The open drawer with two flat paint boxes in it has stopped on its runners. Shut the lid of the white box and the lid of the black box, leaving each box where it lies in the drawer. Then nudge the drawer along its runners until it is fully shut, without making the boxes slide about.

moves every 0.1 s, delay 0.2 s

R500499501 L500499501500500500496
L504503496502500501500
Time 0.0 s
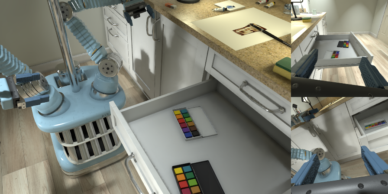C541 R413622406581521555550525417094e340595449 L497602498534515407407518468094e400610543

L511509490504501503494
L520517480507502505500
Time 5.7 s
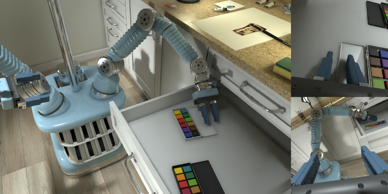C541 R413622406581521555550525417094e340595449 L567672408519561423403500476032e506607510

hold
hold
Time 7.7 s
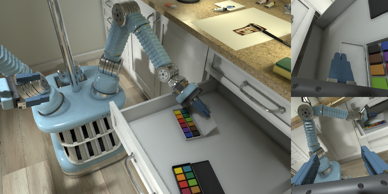C541 R413622406581521555550525417094e340595449 L560659407564539434437576485002e480595499

hold
hold
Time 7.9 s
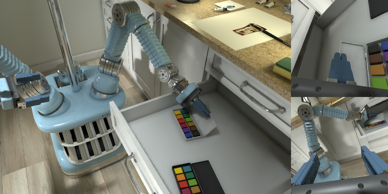C541 R413622406581521555550525417094e340595449 L560660407564539434437576485002e480595499

L500499500
hold
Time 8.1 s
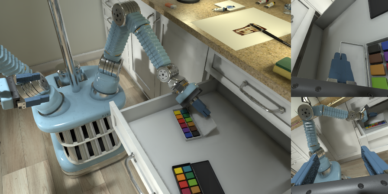C541 R413622406581521555550525417094e340595449 L560660407564539434437576485002e480595499

hold
hold
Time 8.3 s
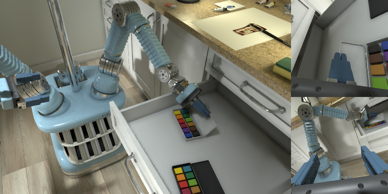C541 R413622406581521555550525417094e340595449 L560660407564539434437576485002e480595499

L496497500502500492500
L493494499504500486500e482499484
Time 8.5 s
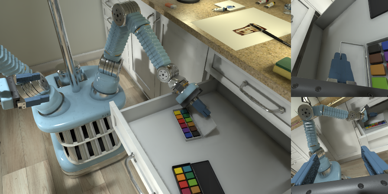C541 R413622406581521555550525417094e340595449 L560660407564539434437576485002e480595499

L493495499503500488500e484499486
hold
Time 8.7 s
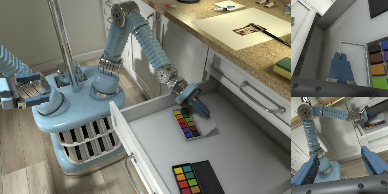C541 R413622406581521555550525417094e340595449 L560659407567536435443581486002e479595498

hold
L500498501500500500530
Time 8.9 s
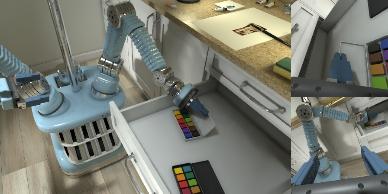C541 R413622406581521555550525417094e340595449 L558659406569532435449585487002e475594495

hold
hold
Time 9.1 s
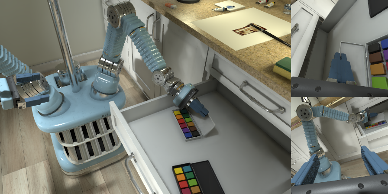C541 R413622406581521555550525417094e340595449 L558659406569532435449585487002e475594495

hold
L500499501500500502500
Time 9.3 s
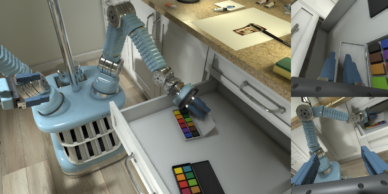C541 R413622406581521555550525417094e340595449 L558658406569532435449585488029e475594495

L499501501498500508500
L499503502496500515500
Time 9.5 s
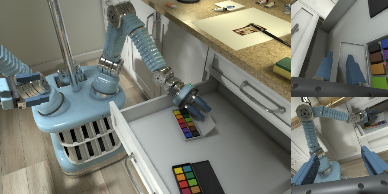C541 R413622406581521555550525417094e340595449 L558658406569532435449585488032e475594495

L500502503495500519500
L501501503495500520500
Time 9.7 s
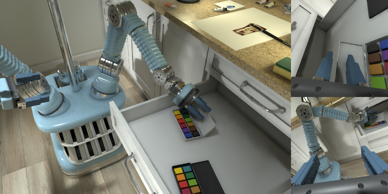C541 R413622406581521555550525417094e340595449 L558659406566536435443581486032e476594496

L501501503495500520500
L502501503495500520500
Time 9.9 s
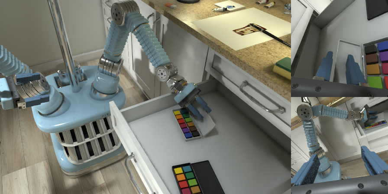C541 R413622406581521555550525417094e340595449 L558660407561543433432571484032e479594499

L502501504494500520500
L501501504494500520500
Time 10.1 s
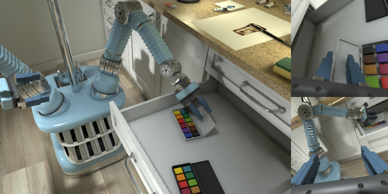C541 R413622406581521555549525417094e340595449 L559661407554549432422560481032e482595503

L500502504495500520500
L499501503495500520500
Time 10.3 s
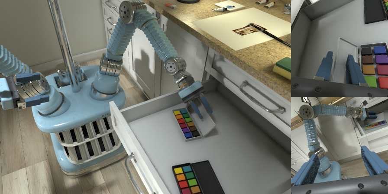C541 R413622406581521555549525417094e340595449 L559662408547554430415547479032e487596506

L498500502494501520500
L497497501494501520500
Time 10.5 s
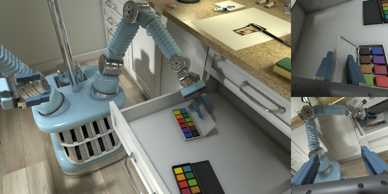C541 R413622406581521555549525417094e340595449 L559662409539558428409534477032e491597509

L495494500495500519500
L492491499495500518500
